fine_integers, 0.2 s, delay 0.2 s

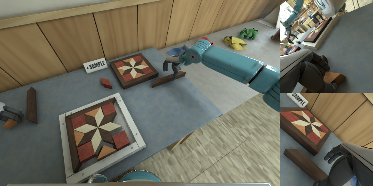R 630 -166 56, 0 0 -100, 91 42 0, 63, tips 15 8 125, 21 86 126, 4 86 126. L 370 556 35, 0 0 -100, -2 100 0, 38, tips 15 -20 124, 21 -73 125, 4 -73 125. Base. Camera 142 0 518, 61 0 -80, 0 -100 0
63012,-16616,5598,-16839,-26483,-26,6336,1507,756,12452,2127,8585,12563,425,8598,12571,37003,55628,3472,-359,31396,-49,3782,1502,-2013,12435,2111,-7295,12526,396,-7293,12527,0,0,0

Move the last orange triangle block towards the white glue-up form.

63003,-16622,5612,-16839,-26484,-29,6378,1484,724,12454,2124,8606,12562,425,8578,12569,37029,55598,3184,-359,31397,-30,2451,1509,-2627,12438,2110,-6474,12527,397,-6473,12528,0,-1,0
